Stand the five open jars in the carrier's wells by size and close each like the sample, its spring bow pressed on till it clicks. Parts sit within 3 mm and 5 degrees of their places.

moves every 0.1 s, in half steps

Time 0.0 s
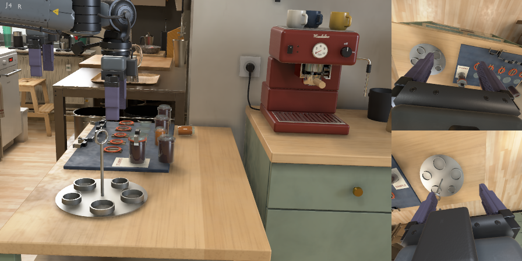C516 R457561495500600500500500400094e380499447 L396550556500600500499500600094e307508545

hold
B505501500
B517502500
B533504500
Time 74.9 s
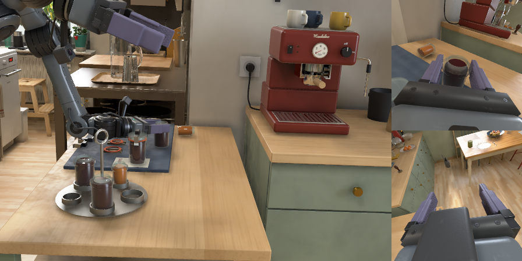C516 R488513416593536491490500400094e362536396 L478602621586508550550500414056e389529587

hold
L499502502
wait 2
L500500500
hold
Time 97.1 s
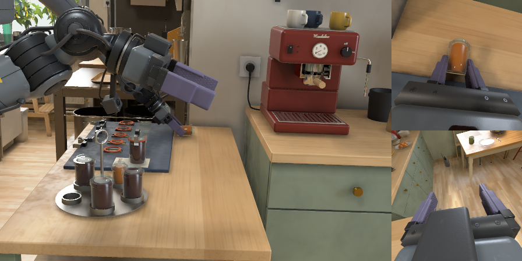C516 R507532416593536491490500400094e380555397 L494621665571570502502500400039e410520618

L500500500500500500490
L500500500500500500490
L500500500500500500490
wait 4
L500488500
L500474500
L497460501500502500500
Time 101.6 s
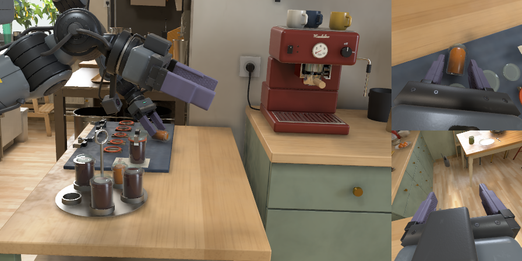C516 R507532416593536491490500400094e380555397 L472612637560573466450500413051e396498631

L509458497510500521500
L509470494514500526513
L511480490516500530500
L510484492515500531500
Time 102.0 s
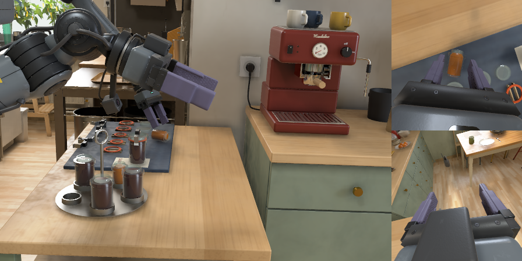C516 R507532416593536491490500400094e380555397 L474605636544586476451500413054e394489634

L512488493515502531500
L512494493518502531500
L512496493518500531500
L510498495517500533500
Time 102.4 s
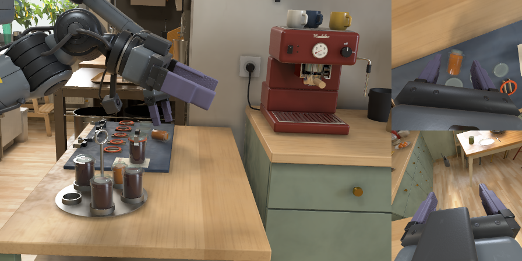C516 R507532416593536491490500400094e380555397 L476604634522597487450500413064e401489632

L510498495517500533500e569506478
L512498493518500531500e574508474
L513498494518500531500
L510502495518500531500
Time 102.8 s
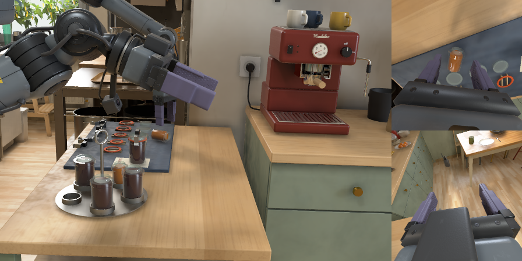C516 R507532416593536491490500400094e380555397 L478603633499600500450500413064e416491627

L510504495516500527500
L509510494514500523500
L505514496509500515500
L504516498506500509500
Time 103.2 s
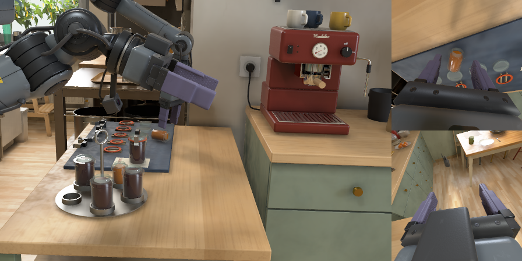C516 R507532416593536491490500400094e380555397 L480605632485599508450500413064e430495618

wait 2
L500500500
hold
L500502500
L497510501
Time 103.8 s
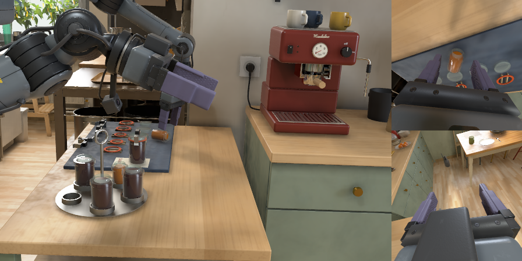C516 R507532416593536491490500400094e380555397 L480606632484598510450500413064e432496617

L496522502
L492538505
L490548505
L491542503
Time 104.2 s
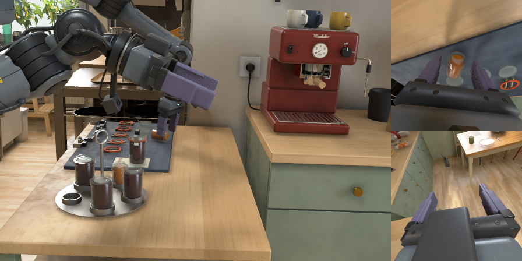C516 R507532416593536491490500400094e380555397 L478614633484598509450500413064e433501614

L496528502
L501514503
hold
hold
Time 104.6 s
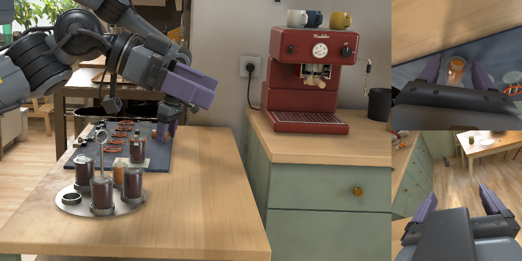C516 R507532416593536491490500400094e380555397 L478618633484598509450500413064e433503613

L500500500500500500460
L500500500500500500460
L500500500500500500460
hold
L500500500500500500460
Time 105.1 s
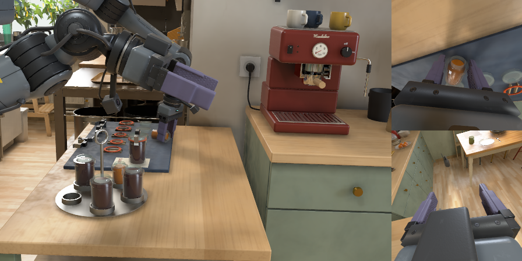C516 R507532416593536491490500400094e380555397 L478618633484598509450500413045e433503613

L500500500500500500460
L500500500500500500490
L500500500500500500490
L500500500500500500490
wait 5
L500486500
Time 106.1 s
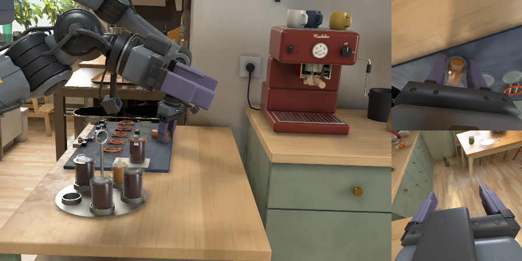C516 R507532416593536491490500400094e380555397 L478618633484598509450500413044e433503612

L498474499
L499462497496500495500
L501456491493500488500
L501458484489500481500
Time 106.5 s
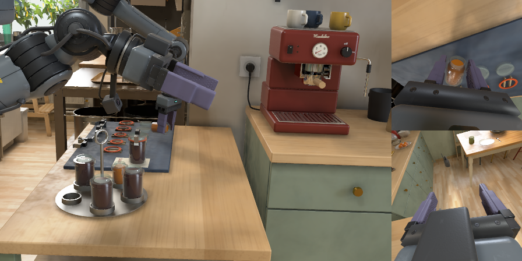C516 R507532416593536491491500400094e380555397 L478610632488599507450500413044e428497619

L501466477484500473500
L501472472482500469500
L501476472480500468500
L501478472480500468500
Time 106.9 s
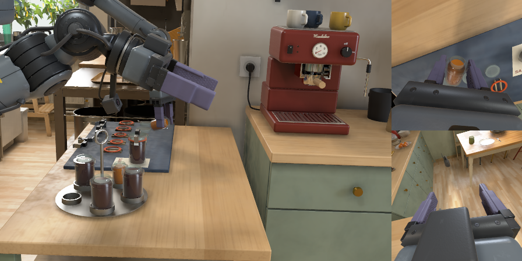C516 R507532416593536491491500400094e380555397 L478604627510599495450500414044e411491629

L501478472480500468500
L500480471480500468500
L501480472480500468500
L501478472481500466500
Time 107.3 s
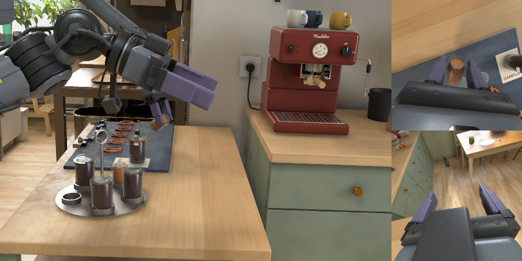C516 R507532416593536491491500400094e380555397 L478598620536591479450500413044e397486634

L499480473481500466500
L499482473480500468500
L500484474480500468500
L500486474481500466500
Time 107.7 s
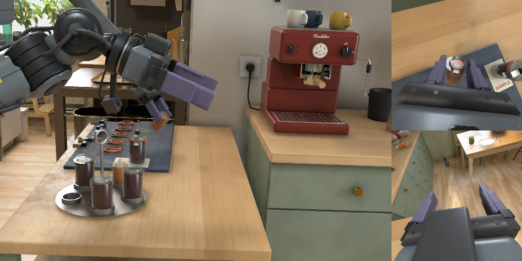C516 R507532416593536491491500400094e380555397 L478594614557575467450500413044e389484635

L498486475481500466500
L496490473482500469500
L498494475482500469500
L499498476481500466500
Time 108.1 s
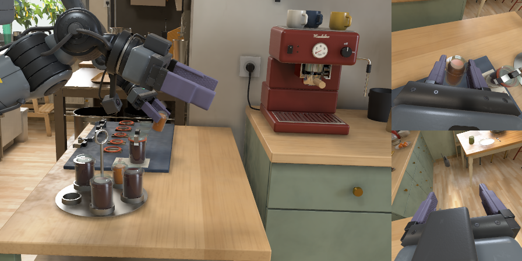C516 R507532416593536491490500400094e380555397 L478592608573555458450500413044e389486635

L498504475481498466500
L496516476482498469500
L498526477484500470500
L498542482488500475500
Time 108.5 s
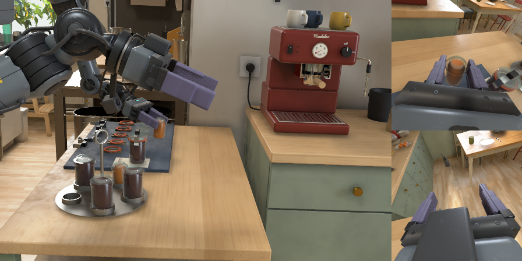C516 R507532416593536491490500400094e380555397 L477597603582531452450500413044e395501631

L497554486492500483500e527598455
L498546492495500490500
L502530497498498496500
L501516503
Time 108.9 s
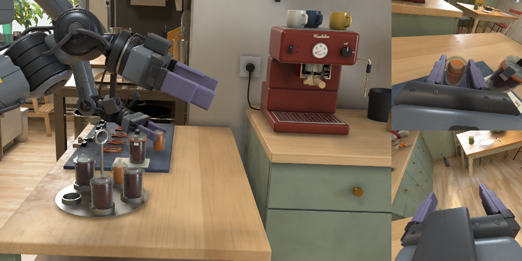C516 R507532416593536491490500400094e380555397 L476605601584524452450500413044e398518623

L501504503
hold
hold
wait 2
L502504501
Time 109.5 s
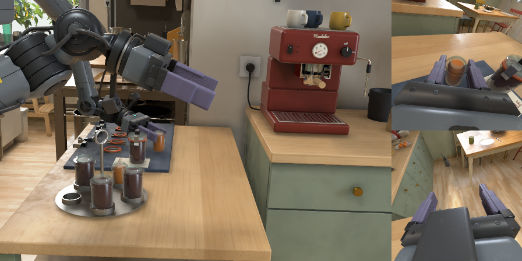C516 R507532416593536491490500400094e380555397 L476606602584524452451500413044e398518623

L502508501499500497500
L501510498
L500512500499500497500
hold
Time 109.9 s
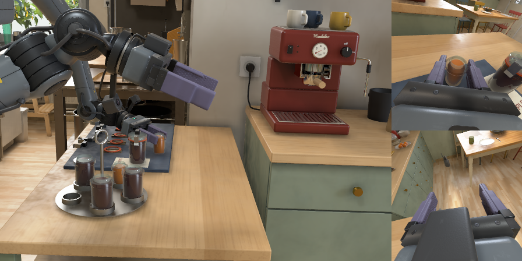C516 R507532416593536491490500400094e380555397 L477608602585522452450501413044e398522620

L500500500
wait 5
L500500500500500500513
L499500502
hold
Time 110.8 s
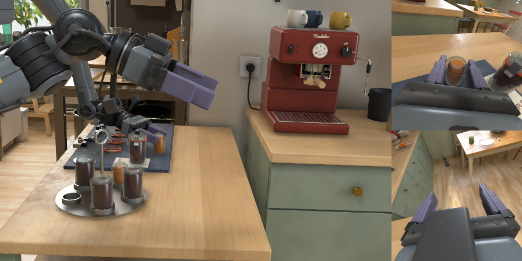C516 R507532416593536491490500400094e380555397 L477608602585523452450501413044e398522620

hold
hold
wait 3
R500498500 L500498500
R500488500e500488500 L500488500e501486503
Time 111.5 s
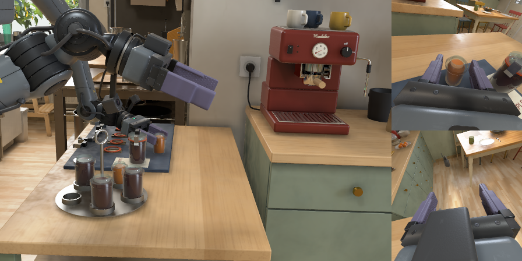C516 R507532416593536491490500400094e380555397 L477608602585522452450501413057e398522620

R500472500e500472500 L500472500e502470501
R500458500e502462501 L500458500e501456503
R500452500e504460501 L500452500e498450506
R500454500e504460501 L500454500e498450506
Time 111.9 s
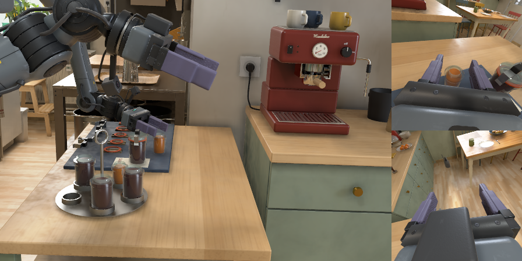C516 R507523416593536491490500400094e381548397 L476599602585523452450501413057e398513621

R500464500e498460499 L500464500e501462498
R500478500e493464500 L501480498e501480491
Le499494490
L498500499
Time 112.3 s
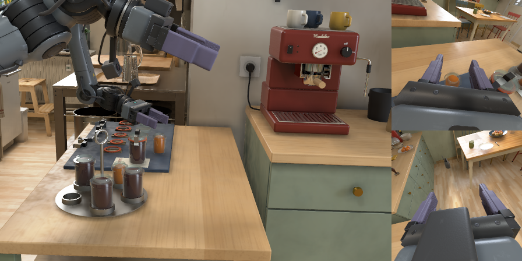C516 R507518416593536491490500400094e380541397 L477594601585523452450501413057e398508620

hold
hold
hold
L500500500 B496500500
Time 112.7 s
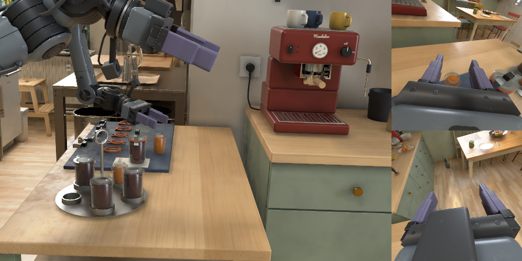C516 R507518417593536491490500400094e380541397 L477594602585522452450501413057e398508620

B484500500
B472500500
B468500500
B476500501
